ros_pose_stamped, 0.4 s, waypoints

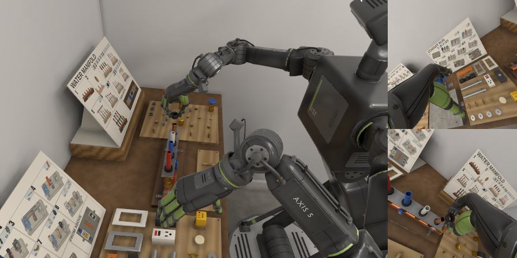R 538 -174 1019, 0 -1 -100, 100 -10 0, 20, tips 15 28 124, 23 63 125, 6 64 125, -10 43 56, -22 42 50. L 519 299 1113, 0 0 -100, -100 0 0, 96, tips 15 12 123, 21 -106 124, 4 -106 125, -13 -107 122, -28 -104 102. Base. Camera 584 650 1635, -11 -76 -64, -99 8 8
right_pose: {position: {x: 0.5383, y: -0.1740, z: 1.0187}, orientation: {x: 0.742, y: 0.671, z: -0.004, w: 0.005}}
right_gripper: {position: 0.0202}
right_thumb: {thumb_x: 0.0151, thumb_y: 0.0283, thumb_z: 0.1244}
right_index: {index_x: 0.0233, index_y: 0.0634, index_z: 0.1250}
right_middle: {middle_x: 0.0055, middle_y: 0.0636, middle_z: 0.1249}
right_ring: {ring_x: -0.0101, ring_y: 0.0433, ring_z: 0.0557}
right_little: {little_x: -0.0220, little_y: 0.0421, little_z: 0.0504}
left_pose: {position: {x: 0.5190, y: 0.2992, z: 1.1126}, orientation: {x: 0.707, y: -0.707, z: -0.001, w: 0.001}}
left_gripper: {position: 0.0960}
left_thumb: {thumb_x: 0.0150, thumb_y: 0.0120, thumb_z: 0.1231}
left_index: {index_x: 0.0211, index_y: -0.1056, index_z: 0.1242}
left_middle: {middle_x: 0.0040, middle_y: -0.1062, middle_z: 0.1253}
left_ring: {ring_x: -0.0126, ring_y: -0.1069, ring_z: 0.1215}
left_little: {little_x: -0.0281, little_y: -0.1044, little_z: 0.1022}
base: {forward: 0.0000, left: 0.0000, turn_left: 0.000}

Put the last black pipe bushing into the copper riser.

right_pose: {position: {x: 0.5373, y: -0.1695, z: 1.0046}, orientation: {x: 0.750, y: 0.661, z: -0.005, w: 0.005}}
right_gripper: {position: 0.0056}
right_thumb: {thumb_x: 0.0151, thumb_y: 0.0424, thumb_z: 0.1204}
right_index: {index_x: 0.0227, index_y: 0.0582, index_z: 0.1235}
right_middle: {middle_x: 0.0063, middle_y: 0.0572, middle_z: 0.1231}
right_ring: {ring_x: -0.0102, ring_y: 0.0436, ring_z: 0.0556}
right_little: {little_x: -0.0216, little_y: 0.0421, little_z: 0.0503}
left_pose: {position: {x: 0.5189, y: 0.2987, z: 1.1127}, orientation: {x: 0.707, y: -0.707, z: -0.001, w: 0.000}}
